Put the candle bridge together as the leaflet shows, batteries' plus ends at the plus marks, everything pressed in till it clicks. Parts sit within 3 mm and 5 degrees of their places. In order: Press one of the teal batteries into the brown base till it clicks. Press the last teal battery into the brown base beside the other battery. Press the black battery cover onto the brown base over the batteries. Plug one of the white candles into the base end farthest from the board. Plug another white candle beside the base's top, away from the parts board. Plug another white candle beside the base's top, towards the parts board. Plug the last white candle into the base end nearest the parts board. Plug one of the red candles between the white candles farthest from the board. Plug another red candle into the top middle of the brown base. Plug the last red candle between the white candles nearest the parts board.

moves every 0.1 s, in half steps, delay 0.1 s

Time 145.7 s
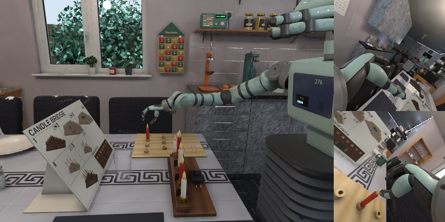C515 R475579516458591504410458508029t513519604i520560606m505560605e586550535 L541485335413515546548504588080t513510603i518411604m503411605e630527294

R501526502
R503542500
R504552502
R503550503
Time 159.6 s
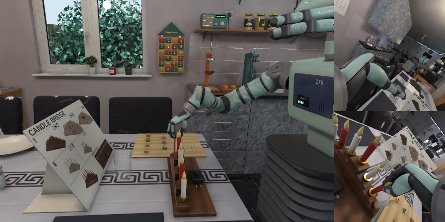C515 R510575447493600498405493470002t512530604i521544605m505544602e575555515 L541486334413515546548504588080t513510603i518411604m503411605e630527294

R503480503t500498500i500503500m500503500
R503458503t500494500i501508500m500507501
R504440502t500497500i499508500m500504501
R514430501499502506500t501492500i499511500m500509502
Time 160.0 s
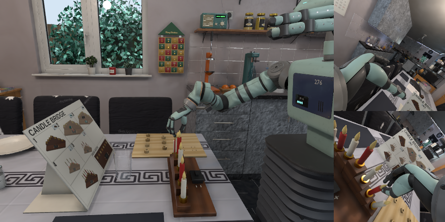C515 R510569448493600498405493470011t512526604i521550605m505550603e574553515 L541485334413515546548504588080t513510603i518411604m503411605e630527294

R527426501496502514500t501488500i499513500m500513501
R545434505492500522500t501484500i500515500m500518501
R558446507490500529500t500482500i500517500m500519501
R565454507490500532500t500481501i500518500m500519501
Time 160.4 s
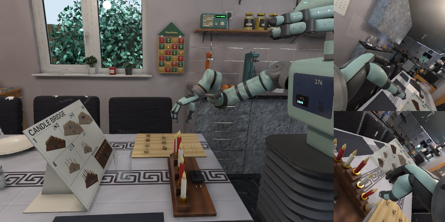C515 R517555448480598494406480471040t513513604i520565605m505565605e573550518 L541485334413515547548504588080t513510603i518411604m503411605e630527294

R565456507490500532500t500483500i500515500m500517500
R552466504492500525500t500490500i500510500m500510500
R534476504495500517500i500505500
R517486502498500510500
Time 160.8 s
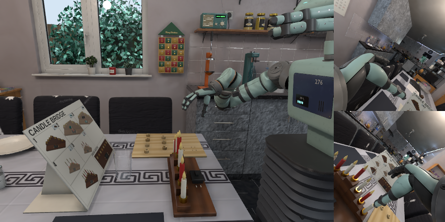C515 R528546448460591488413458473077t513494605i520584605m505584605e579554523 L541485334413515546548504588080t513510603i518411604m503411605e630527294

hold
hold
hold
hold
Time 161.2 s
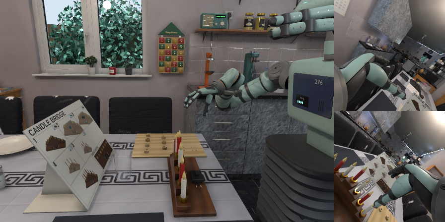C515 R529545448458590487414456474078t512494605i520585606m505584606e580554523 L541485334413515546548504588080t513510603i518411604m503411605e630527294

hold
hold
hold
hold
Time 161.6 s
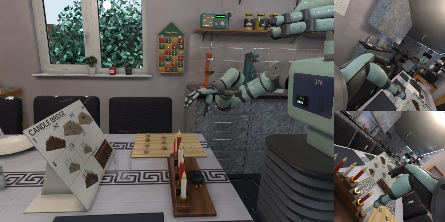C515 R529545448458590487414456474078t513494605i520585606m505584606e580554523 L541485334413515546548504588080t513510603i518411604m503411605e630527294

hold
hold
hold
hold
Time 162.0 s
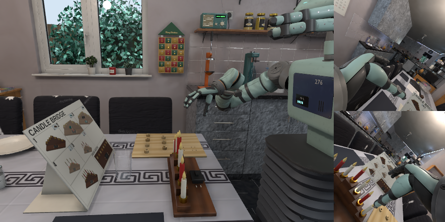C515 R529545448458590487414456474078t513494605i520585606m505584606e580554523 L541485334413515546548504588080t513510603i518411604m503411605e630527294

done
